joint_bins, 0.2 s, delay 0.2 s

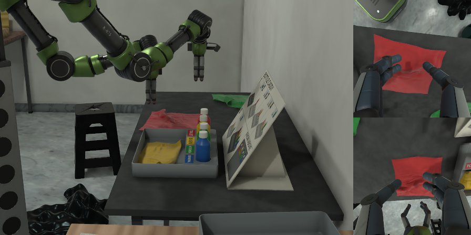R joints -1 35 81 27 -86 141, 703 -166 200, 0 0 -100, -71 -70 0, 44, tips 0 -31 146, 12 30 147, -12 30 146. L joints -35 25 82 -39 -96 -109, 568 -29 102, -1 0 -100, 71 71 0, 44, tips 0 31 146, 12 -30 147, -12 -30 147. Torso joints 649. Base. Camera -659 -1495 654, 65 69 -32, 73 -68 0

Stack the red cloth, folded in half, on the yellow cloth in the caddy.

127 123 115 129 144 121 89 128 128 128 128 128 128 128 128 128 128 128 128 128 128 128 88 128 128 128 128 128 128 128 128 128 128 128 128 128
